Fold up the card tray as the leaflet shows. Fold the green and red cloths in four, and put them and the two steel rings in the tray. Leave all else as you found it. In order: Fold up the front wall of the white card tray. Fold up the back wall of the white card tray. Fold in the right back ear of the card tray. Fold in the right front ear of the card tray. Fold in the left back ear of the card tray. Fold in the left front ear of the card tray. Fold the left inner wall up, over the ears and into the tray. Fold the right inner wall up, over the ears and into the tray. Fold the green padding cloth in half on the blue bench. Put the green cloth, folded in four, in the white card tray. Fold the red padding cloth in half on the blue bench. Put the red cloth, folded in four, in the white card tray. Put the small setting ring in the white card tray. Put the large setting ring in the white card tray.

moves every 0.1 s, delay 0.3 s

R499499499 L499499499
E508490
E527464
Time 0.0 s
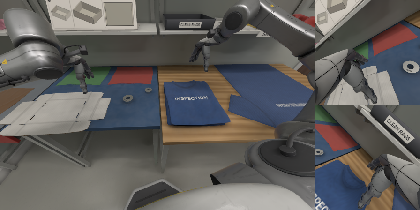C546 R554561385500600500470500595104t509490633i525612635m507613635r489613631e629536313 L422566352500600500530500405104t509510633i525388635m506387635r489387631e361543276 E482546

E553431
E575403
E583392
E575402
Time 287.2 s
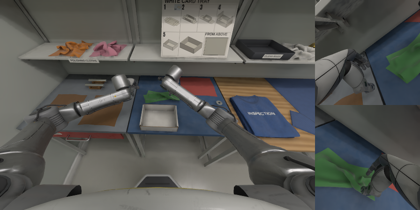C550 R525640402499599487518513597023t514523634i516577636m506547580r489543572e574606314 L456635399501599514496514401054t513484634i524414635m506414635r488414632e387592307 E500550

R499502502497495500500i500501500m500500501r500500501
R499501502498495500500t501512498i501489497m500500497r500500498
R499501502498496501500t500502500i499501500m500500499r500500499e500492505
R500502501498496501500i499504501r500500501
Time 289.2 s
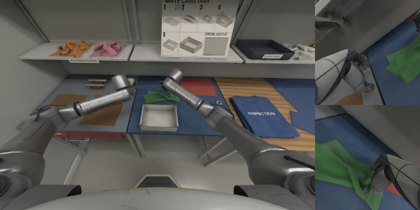C550 R524651404500598479504521598016t515528634i517574636m507547580r489543572e573604315 L456635399501599514496514401054t513484634i524414635m506414635r488414632e387592307 E500550

Rt501503500i500496500
R501499498t501504500i500495500
R502499498i500494500
R502500498t500503501i500494500
R502500498t500503501i500494500
Rt501504500i501494500
R502499499t501506500i501494500
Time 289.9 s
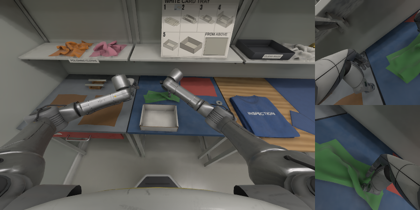C550 R525651404500598479504521598011t515531634i517569636m507547580r489543572e573605315 L456635399501599514496514401054t513484634i524414635m506414635r488414632e387592307 E500550

R502500498t501506500i501494500
R502500498t501505500i501494500
R502500498t501506500i501494499
Rt501506500i501493499
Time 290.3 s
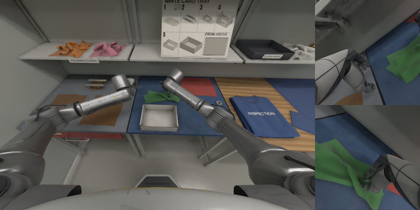C550 R525651403500598479504521598004t516534635i517563636m507547580r489543572e574605315 L456635399501599514496514401054t513484634i524414635m506414635r488414632e387592307 E500550

R502500498t501506500
Rt501507499i500494498
R501499499t501505499i500496499
Rt502518494i502485494m500500498r500500498
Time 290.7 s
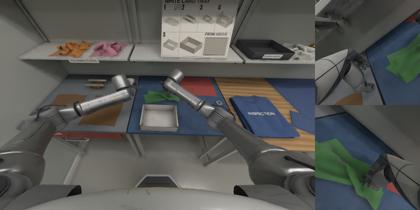C550 R526651403500598479504521598000t517541635i518557636m507547580r489543572e574605315 L456635399501599514496514401054t513484634i524414635m506414635r488414632e387592307 E500550

Rt504530488i505473488m500500496r500500497
Rt505537482i507465481r500500497
Rt505537482m500500497r500500497
Rt505537482m500500497r500500497
